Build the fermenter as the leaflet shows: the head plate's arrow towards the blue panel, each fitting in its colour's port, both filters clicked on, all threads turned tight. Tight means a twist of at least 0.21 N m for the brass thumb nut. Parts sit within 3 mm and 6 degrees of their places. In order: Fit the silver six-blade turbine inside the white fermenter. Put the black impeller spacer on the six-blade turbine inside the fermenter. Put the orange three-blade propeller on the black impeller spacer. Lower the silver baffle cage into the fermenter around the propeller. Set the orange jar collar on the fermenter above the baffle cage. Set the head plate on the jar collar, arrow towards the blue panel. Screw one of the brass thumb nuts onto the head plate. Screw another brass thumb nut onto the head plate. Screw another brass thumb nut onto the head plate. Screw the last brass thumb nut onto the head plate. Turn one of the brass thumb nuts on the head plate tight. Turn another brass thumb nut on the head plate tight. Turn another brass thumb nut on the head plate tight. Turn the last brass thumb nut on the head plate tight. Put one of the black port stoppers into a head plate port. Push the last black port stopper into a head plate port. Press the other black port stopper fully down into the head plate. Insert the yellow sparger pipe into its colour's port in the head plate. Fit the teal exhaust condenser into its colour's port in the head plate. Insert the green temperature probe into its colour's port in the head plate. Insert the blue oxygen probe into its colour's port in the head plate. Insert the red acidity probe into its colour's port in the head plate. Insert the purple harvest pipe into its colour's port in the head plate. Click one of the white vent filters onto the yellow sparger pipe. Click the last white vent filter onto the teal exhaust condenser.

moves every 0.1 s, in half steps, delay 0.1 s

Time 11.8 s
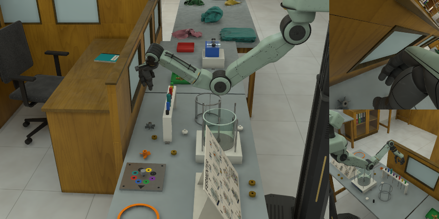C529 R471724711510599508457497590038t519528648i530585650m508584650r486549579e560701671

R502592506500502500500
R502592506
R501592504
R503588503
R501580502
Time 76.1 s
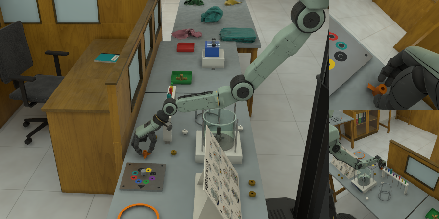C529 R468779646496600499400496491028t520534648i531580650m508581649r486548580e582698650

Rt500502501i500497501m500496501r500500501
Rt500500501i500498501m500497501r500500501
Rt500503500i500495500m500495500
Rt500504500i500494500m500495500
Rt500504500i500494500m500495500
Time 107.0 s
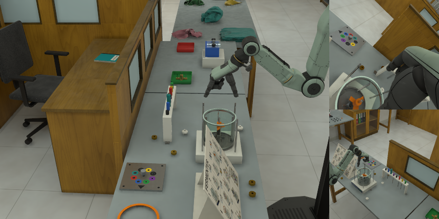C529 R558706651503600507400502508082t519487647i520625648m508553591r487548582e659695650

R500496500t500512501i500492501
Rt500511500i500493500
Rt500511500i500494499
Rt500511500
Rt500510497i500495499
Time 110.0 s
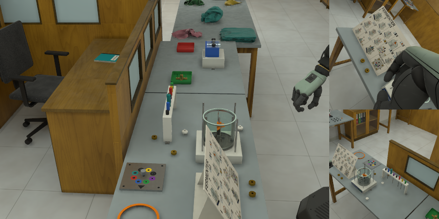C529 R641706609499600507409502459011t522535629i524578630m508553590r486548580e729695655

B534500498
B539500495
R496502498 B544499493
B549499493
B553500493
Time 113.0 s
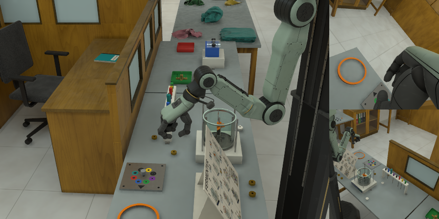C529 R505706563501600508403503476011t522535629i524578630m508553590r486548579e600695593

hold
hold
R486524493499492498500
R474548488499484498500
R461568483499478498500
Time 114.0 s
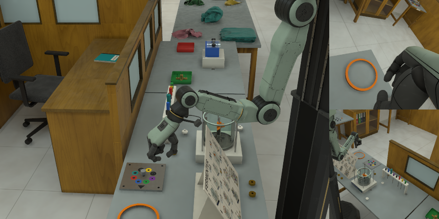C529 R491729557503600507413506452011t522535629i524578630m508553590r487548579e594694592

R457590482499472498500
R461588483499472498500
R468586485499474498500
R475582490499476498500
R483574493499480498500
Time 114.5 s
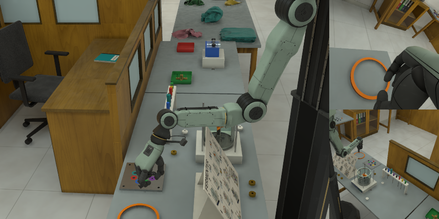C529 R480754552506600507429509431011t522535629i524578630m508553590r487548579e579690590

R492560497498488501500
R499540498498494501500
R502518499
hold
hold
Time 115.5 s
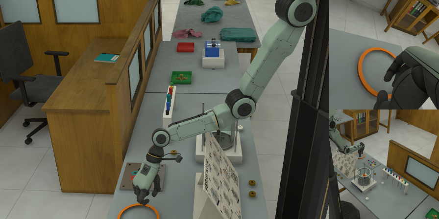C529 R478776553506600507437509423011t522535629i524578630m508553590r487548579e569686590

R501544502
R502534499
R502528499500500500500
R500522500
R500516500
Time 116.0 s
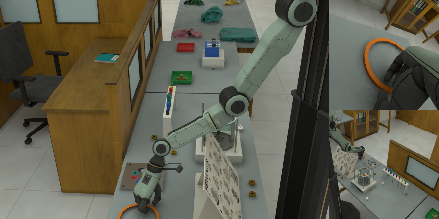C529 R478787553505600507436508424011t522535629i524578630m508553590r487548579e562682588

R501512502i499501502
Rt500503500i500499503
Rt500505500i500498503
Ri500498502
Rt500503500i500497502
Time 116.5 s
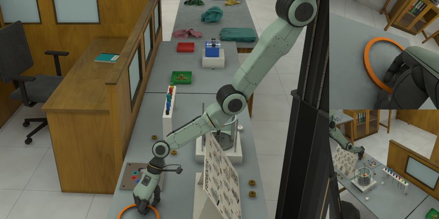C529 R477788553504600506436507424007t523537629i524575629m508553590r486548579e560680588

Rt500502500i500497502
hold
Rt500503500i500497502
Rt500504499i500497501
Ri500497501
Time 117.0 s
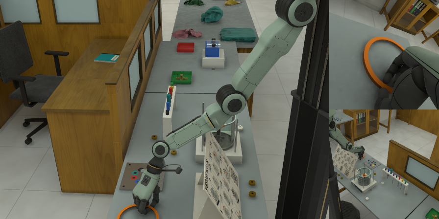C529 R477788553504600506435507424001t523541629i525570629m508553590r487548579e560680588

Rt500504499i500497501
Rt500501499i500500501
Rt501506496i501495498m500500497r500500498
Rt501511493i501490495m500499496r500500496
Rt502512494i502489495
Rt501512495m500500496r500500496
Rm500500496r500500497
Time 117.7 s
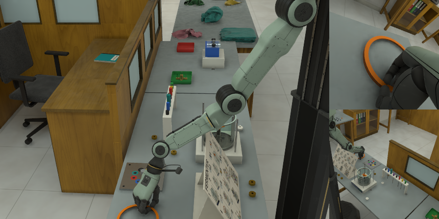C529 R477788553505600506435507424000t523545627i525567628m508552586r487548576e560680588

Ri501490496m500500496r500500497
Rm500500496r500501497
hold
R507504502m500500496r500501497
R504494502
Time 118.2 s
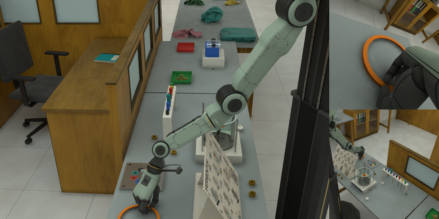C529 R477788553505600506435508424000t522545627i525567628m508552580r486549571e560680588

R504480502i502489495m500501497r500501497
R501458502500502500500t502512494i502488494m500501498
R505446506498506501500
R511440512498510501500m500501499r500501499
R513438515498512501500
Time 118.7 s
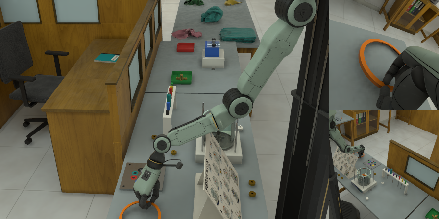C529 R478781554505600506434508425000t521545628i525567629m508553577r486550568e569685590

R513436518498512501500
R517430525497514503500
R521424530497514503500
R525418534497516503500
R527414540497518503500
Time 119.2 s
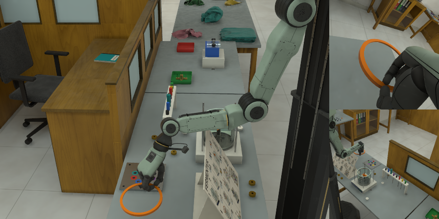C529 R482762559503600503425504434000t521545628i525567629m508554576r486551567e585692593

R530412543497518503500
R531410545498518501500
R531408545498518501500
R532408546497520503500
R534408548497520503500
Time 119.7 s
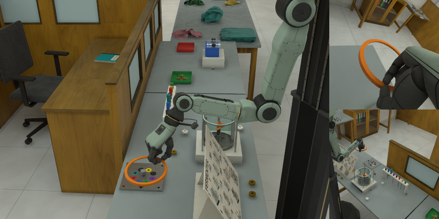C529 R490737571500600501415500447000t521545628i525567629m508554576r486551567e598695596

R532408546498518501500
R531410545498518501500
R530414543500518503500
R527428537500516503500
R521444527498512501500
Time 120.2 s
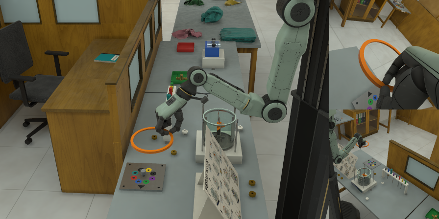C529 R499713583496600499407496464000t521545628i525567629m508554576r486551567e604696598

R512468516
R502488506t504513494i503488493
R498498501
hold
hold
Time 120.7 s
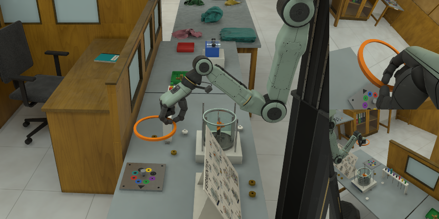C529 R502705587495600498405495469000t523546628i529567630m508554576r486551567e604696598

Rt503514493i498487493 B497500498
B489500492
B478500483
B469501475
R508496506498502501500 B461501469
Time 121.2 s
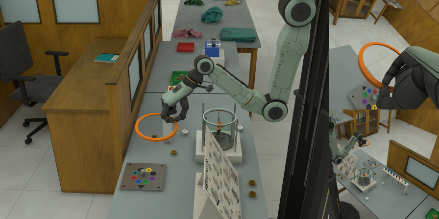C529 R505705591496600499404496471000t521545629i525566630m508554576r486551567e608696601

B453501465
B447502460
B444502456
B442502456
B440503455
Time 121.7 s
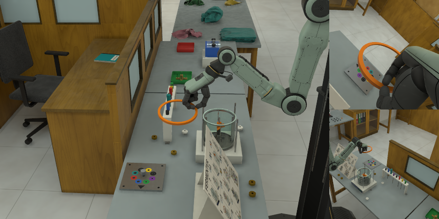C529 R530705619495600499401495485000t522545629i525566630m508554576r486551567e632696613

R503498500501500502500 B442503454
B445502459
R499500498 B450502464
B456502467
B464501473
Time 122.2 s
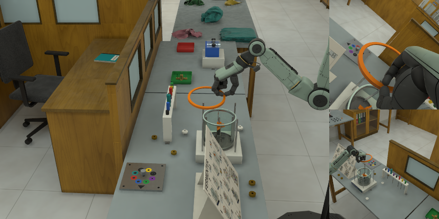C529 R563705645494600500400494502000t522545629i525566630m508554576r486551567e663696622

R496502498 B473501481
B483501487
R495502497 B493501494
hold
hold
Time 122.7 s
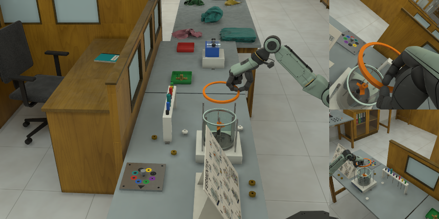C529 R578705654494600501401494509000t522545629i525566630m508554576r486551567e676696624

hold
Rt505514492i502488493
hold
hold
hold
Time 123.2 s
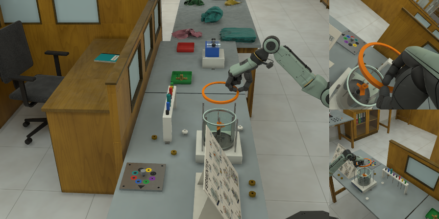C529 R578705654495600501401495509000t522545629i525566630m508554576r486551567e676696624

hold
hold
R504506502 B500500500
R505516503
R504528505
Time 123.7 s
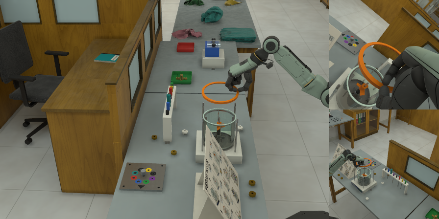C529 R578705654495600501401495509000t522545629i525566630m508554576r486551567e677696624

R502538506
R503556503
R503568500
R503562500
R500546500
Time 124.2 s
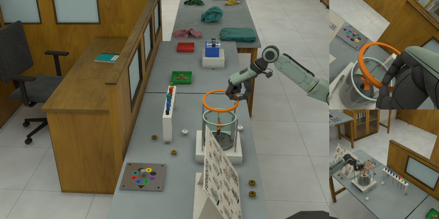C529 R579718655495600501400495509000t522545629i525566630m508554576r486551567e683696621

R500524500
hold
hold
hold
hold
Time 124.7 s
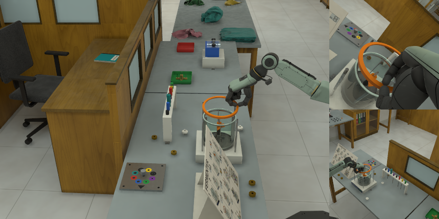C529 R579725655495600501401495509000t522545629i525566630m508554576r486551567e685696620

R497510503486500493500
R494520505475500490500
R492528507478500490500
R495532504489500494500
R501528502496500498500
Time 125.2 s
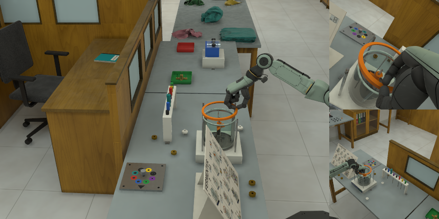C529 R578730655501599487400503509000t522545629i525566630m508554576r486551567e680696623

R503524497
R502520499
R500516500
R501512502
R504510502500500500500t504510495i502490494
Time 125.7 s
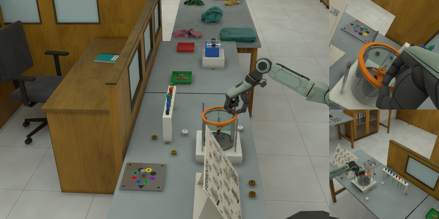C529 R578736655502599486400503509000t522545629i525566630m508554576r486551567e680696623

Rt501504498i500497498
R502500499t500499500i500501500
hold
Rt500498500i500501500
Rt500498500i500501500
Rt500496500i500503499
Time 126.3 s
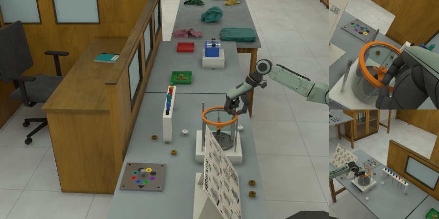C529 R579737655502599486400503509000t522544629i525568631m508554576r486551567e681696623

Rt500494500i499508499m500499504r500499503
Rt500493500i499509500m500500507r500497507
Rm500500507r500498509
Rm500500507r500498508
Rm500499506r500500505
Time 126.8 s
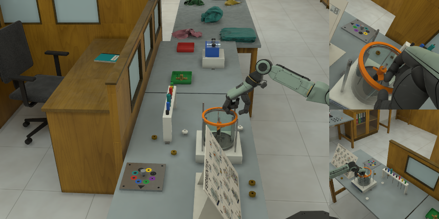C529 R579737655502599486400503509010t522536629i524577630m508554583r487549575e681696623

Rm500499505r500500503
Rm500499503r500500502
Rm500500502
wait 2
R500478500
R500452500
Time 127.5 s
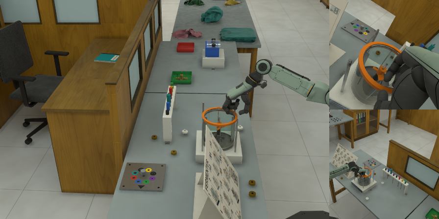C529 R579737655502599486400503509010t522536629i524578630m508553589r487548580e681696623

R500432500
R500422500
R500414500
R500412500
R500416500499500498500
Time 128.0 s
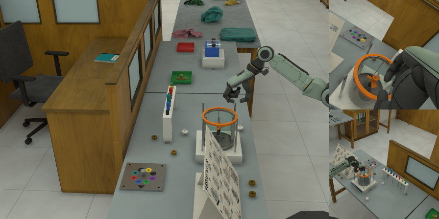C529 R579718655501599486400502509010t522536629i524578630m508553589r487548580e676696625

R500424500
R500454500
hold
hold
hold
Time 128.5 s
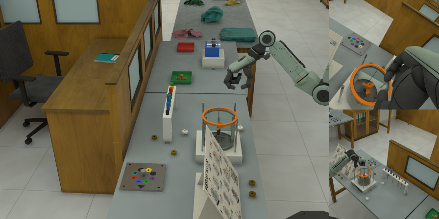C529 R579703655502599486400503509010t522536629i524578630m508553589r487548580e669695629

Ri500500501
Rt500497505i499505507m500500505
Rt500484515i500519517m499504525
Rt500469520i503536519m498529550
Rt501461515i504539511m499557552
Rt499468505i506523503m500567534
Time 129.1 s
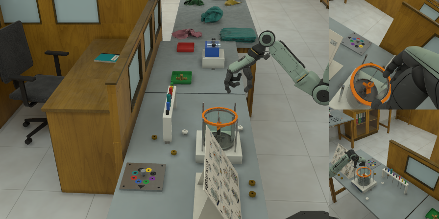C529 R579703655502599486400503509053t522514647i524606651m506565628r487548580e669695630

Rt497482499i505512498m502543511
Rt497492498i504504499m502523501
hold
hold
R500498500t499502501i500498501m500498500
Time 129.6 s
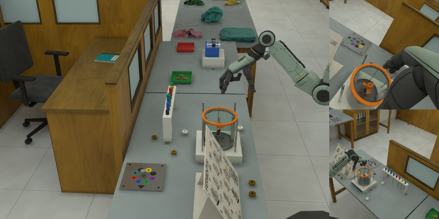C529 R579703655502599486400503509115t520488648i531625649m508625650r487548580e669695630

R500496500t500506501i500495501m500493500
Rt500509501i500492501m500490500
Rt500511501i500490500m500489500
Rt500509500i500490499m500489500
Rt500506500i500490499m500489500
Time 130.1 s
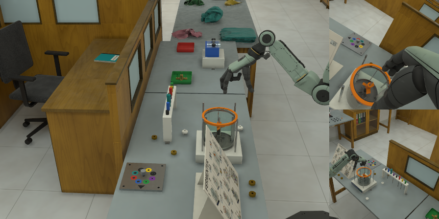C529 R579702655502599486400503509098t520497649i531614650m508614650r487548580e669695630

Rt500504499i500491500m500489500
Rt500502498i500490500m500489500 B501500501
Rt500506499i500489500m500489500 B506500504
Rt500508500i500489500m500489500 B515500511
Rt500510500i500489500m500489500 B525500519
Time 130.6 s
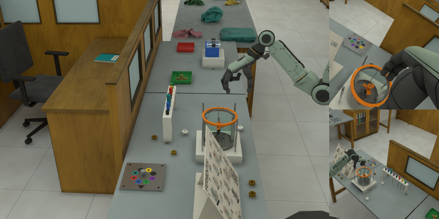C529 R577702654502599486400503508072t520506649i531598650m508597650r487548580e668695630

Rt500511500i500489500m500495500 B534501525
Rt500511500i500495500m500495500 B542501531
Rt500511500i500496500m500497500 B549501536
R499500498t500499500i500499500m500499500 B554502540
Rt500505499i500495499m500495499r500500499 B557502544
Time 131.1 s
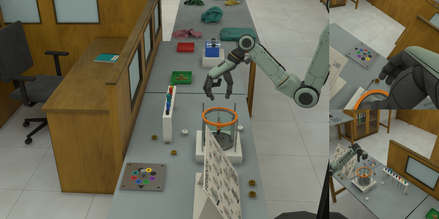C529 R552702638503599486400503497046t520522649i530587650m508587650r487548580e647695625

R497500497t500501500i500499500m500499500r500501500 B559502544
Rt500505500r500500501 B559502544
Rt500501500m500501500r500500501 B557502543
Rt500511498i500496499m500496498r500500498 B553502540
Rt500502500i500501500m500501500r500500499 B548502537
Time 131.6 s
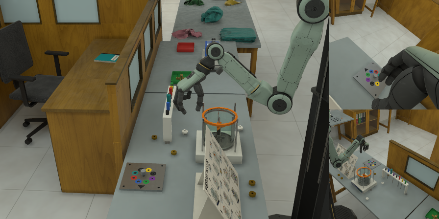C529 R519703609506599487402503480042t520524649i531585650m508585650r487548580e615695612

Rt500504500i500499500m500499500 B542502532
Rt500497501i500503501m500503501r500500501 B534501525
B525501517
R504498505 B515501510
hold
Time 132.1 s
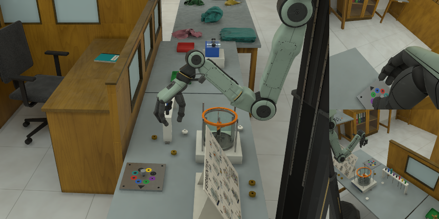C529 R501703589508599488405504470039t520527649i531586650m508586650r487549579e596695601

hold
hold
hold
hold
hold
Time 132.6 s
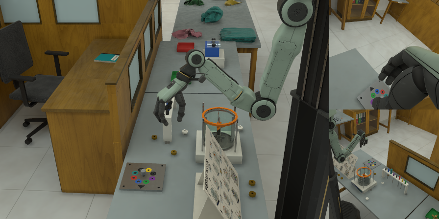C529 R502702590507599488405503470040t520527649i531586650m508586650r487549579e595695601

hold
hold
R490518506501514502500 B500500500
R474538512503528500500
R466546513503534500500
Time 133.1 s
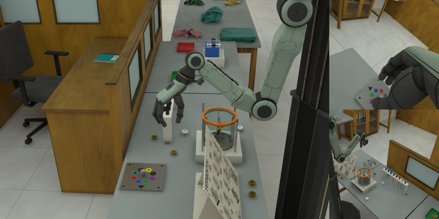C529 R500705591506599488403503477040t520527649i531586650m508586650r487549579e595695600

R465546515504538502500
R466548513505538503500
R468546515505538503500
R468546515504536502500
R465548515504536502500
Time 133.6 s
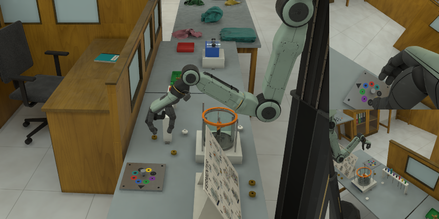C529 R490718595502599490401503511040t520527649i531586650m508586650r487549579e598695599

R465548515504538502500
R466548513504538502500
R466548513504538502500
R466548513506536500500
R466548513506536500500
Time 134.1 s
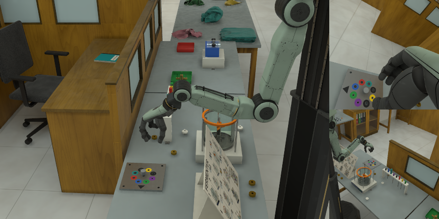C529 R481731598499600493411502545040t520527649i531586650m508586650r487549579e595695597

R468550512504538499500
R471550512504538499500
R472550511504536499500
R474552510504536499500
R475552508504536499500
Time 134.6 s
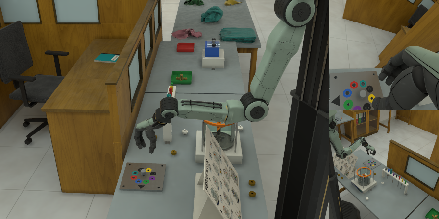C529 R473745602499600497432501573040t520527649i531586650m508586650r487549579e584692595

R480554507504536499500
R485554508502534499500
R491552505502526499500
R496544501502516499500
R499526498500508500500
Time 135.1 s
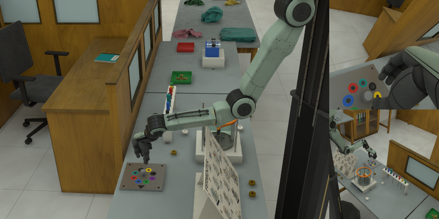C529 R468760604500600500456500590040t520527649i531586650m508586650r487549579e570687591

R500508500
hold
hold
R500526500
R497550500503500500500
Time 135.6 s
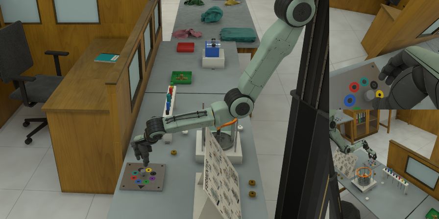C529 R468763604500600499458500591040t520527649i531586650m508586650r487549579e568686591

R497554500
R499546498500500500500
R500538500
R501528502t500502500i500497500m500499500
R500520500t500505500i500495500m500496500
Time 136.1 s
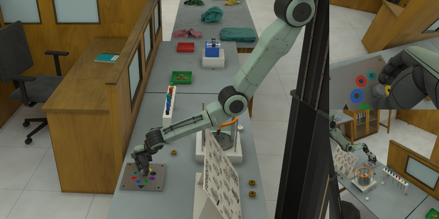C529 R468776604500600500458500591040t520527649i531586650m508586650r487549579e562682590

R502516499
R500508500t500501500i500499500m501500500
Rt500508498i500495499m500497499r500500499
Rt499500500i500499500m500499500r500500501
R500500500t500503499i500497499r500500499
